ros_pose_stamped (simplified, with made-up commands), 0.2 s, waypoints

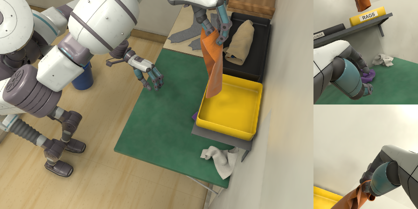R 936 45 1432, 50 -18 -85, 84 -15 53, 0, tips 17 48 154, 30 61 154, 6 64 156. L 686 183 938, 53 -32 -78, -81 8 -58, 30, tips 21 -33 153, 30 -83 155, 6 -83 155. Base. Camera 962 -535 1918, -19 53 -83, 95 32 -1
right_pose: {position: {x: 0.9362, y: 0.0450, z: 1.4321}, orientation: {x: 0.746, y: 0.605, z: 0.144, w: 0.237}}
right_gripper: {position: 0.0000}
right_thumb: {thumb_x: 0.0167, thumb_y: 0.0478, thumb_z: 0.1538}
right_index: {index_x: 0.0295, index_y: 0.0612, index_z: 0.1544}
right_middle: {middle_x: 0.0058, middle_y: 0.0641, middle_z: 0.1562}
left_pose: {position: {x: 0.6859, y: 0.1828, z: 0.9377}, orientation: {x: -0.605, y: 0.726, z: -0.309, w: 0.110}}
left_gripper: {position: 0.0300}
left_thumb: {thumb_x: 0.0208, thumb_y: -0.0330, thumb_z: 0.1531}
left_index: {index_x: 0.0299, index_y: -0.0834, index_z: 0.1551}
left_middle: {middle_x: 0.0057, middle_y: -0.0834, middle_z: 0.1545}
base: {forward: 0.0000, left: 0.0000, turn_left: 0.000}

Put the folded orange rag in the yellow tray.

right_pose: {position: {x: 0.9512, y: 0.0447, z: 1.4302}, orientation: {x: 0.745, y: 0.605, z: 0.147, w: 0.239}}
right_thumb: {thumb_x: 0.0227, thumb_y: 0.0678, thumb_z: 0.1478}
right_index: {index_x: 0.0285, index_y: 0.0502, index_z: 0.1505}
right_middle: {middle_x: 0.0062, middle_y: 0.0550, middle_z: 0.1512}
left_pose: {position: {x: 0.6859, y: 0.1826, z: 0.9380}, orientation: {x: -0.605, y: 0.726, z: -0.309, w: 0.110}}
left_gripper: {position: 0.0302}
left_thumb: {thumb_x: 0.0209, thumb_y: -0.0328, thumb_z: 0.1532}
left_index: {index_x: 0.0298, index_y: -0.0826, index_z: 0.1550}
left_middle: {middle_x: 0.0057, middle_y: -0.0826, middle_z: 0.1544}
base: {forward: -0.0001, left: 0.0000, turn_left: 0.000}
